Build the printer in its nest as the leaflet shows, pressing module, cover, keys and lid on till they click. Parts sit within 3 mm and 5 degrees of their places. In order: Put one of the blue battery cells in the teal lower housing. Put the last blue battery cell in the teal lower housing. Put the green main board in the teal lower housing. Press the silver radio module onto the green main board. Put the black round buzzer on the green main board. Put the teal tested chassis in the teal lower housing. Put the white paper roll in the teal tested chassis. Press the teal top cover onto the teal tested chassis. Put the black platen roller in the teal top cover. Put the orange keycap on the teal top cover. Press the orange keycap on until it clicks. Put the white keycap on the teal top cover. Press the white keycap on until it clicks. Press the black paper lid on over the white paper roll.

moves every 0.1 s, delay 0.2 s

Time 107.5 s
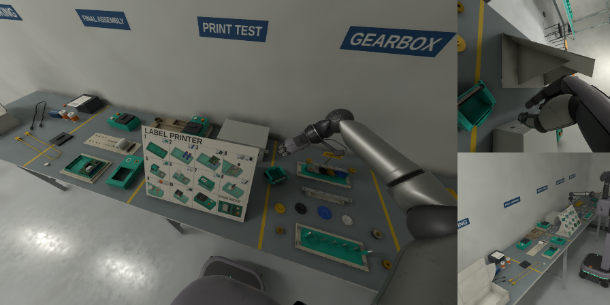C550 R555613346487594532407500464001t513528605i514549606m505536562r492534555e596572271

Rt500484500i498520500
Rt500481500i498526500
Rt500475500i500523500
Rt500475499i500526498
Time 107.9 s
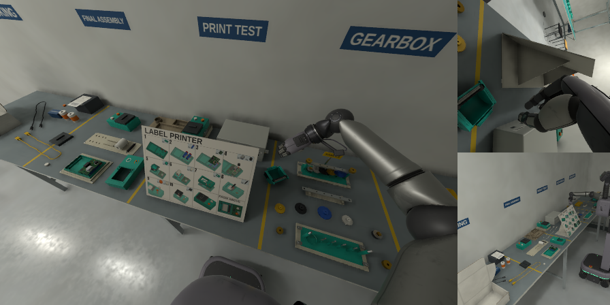C550 R555613346487594532407500464007t513524605i513553606m505536562r492534555e596572271

Rt500481499i500519498
hold
Rt500494499
hold
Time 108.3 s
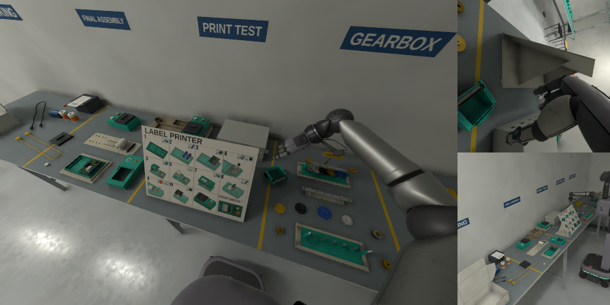C550 R555613346487594532407500464055t513494604i512587604m505536562r492534555e596572271

R499504499
R498514499i500501500
R498529499
R498543500
R498551500
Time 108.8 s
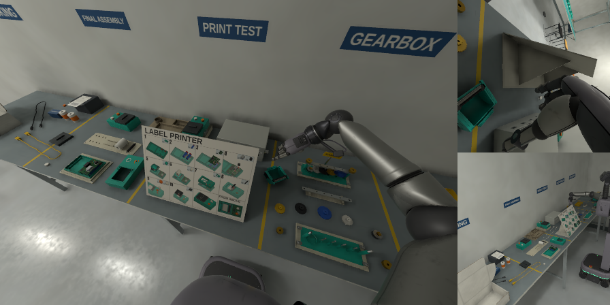C550 R555614346488594532407500464059t513490603i512588604m505536562r492534555e596573271

R498552500
R499547500500501499500e496522501
R499540499
R499531499
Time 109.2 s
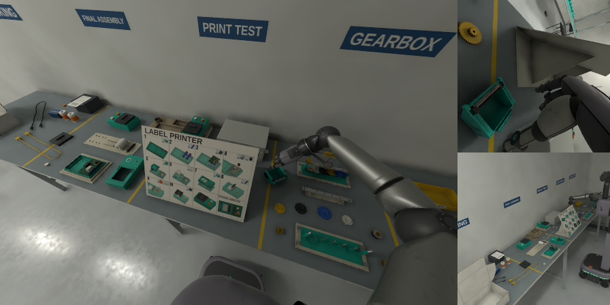C550 R554631346487594532407500464060t513490603i512589604m505536562r492534555e595579271

R499522499
R499514500500500500500
R499507500
hold
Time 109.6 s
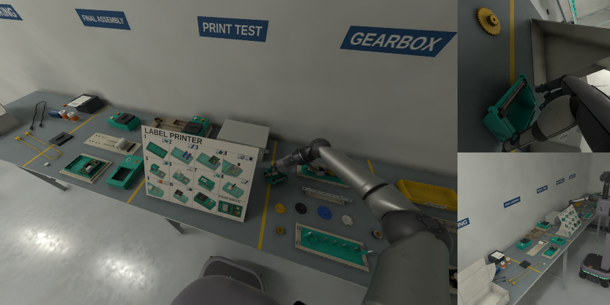C550 R554644346488594532406500465060t513490603i512589604m505536563r492534556e593586272

hold
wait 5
Rt500502501i500498501
Rt500509501i500491501
Ri500496501
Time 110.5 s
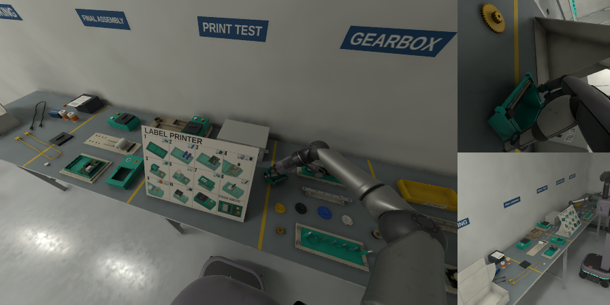C550 R554645346488594532406500465060t513490603i512588604m505536562r492534556e593586273

Rt500502501
Rt501507503i500492502m500500499r500500499
Rt501514504i501482503m500500497r500500497
Rt501519503i501478503
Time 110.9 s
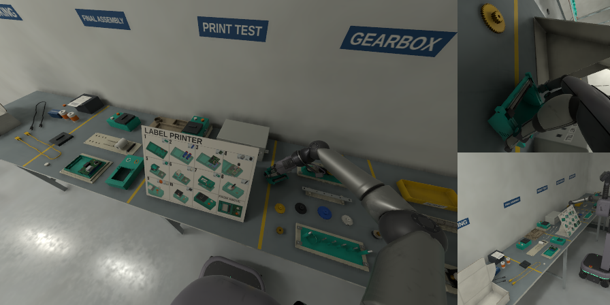C550 R555645346488594532406500465055t512493604i512585605m505536562r492534555e593586273

Rm500500497r500500498
Rt501519503m500500497r500500498
Ri500480502r500500498
Rm500500497r500500498
hold
